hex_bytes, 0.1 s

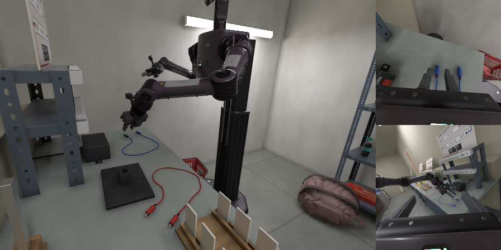R -226 69 1265, -2 7 -100, -95 32 4, 110. L -281 319 901, -49 73 47, 70 0 71, 29. Base. Camera 374, 1 31 95, 100 -4 0

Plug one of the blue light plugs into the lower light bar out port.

8008008008008008000007D77FE8A6800800800BCE800800800
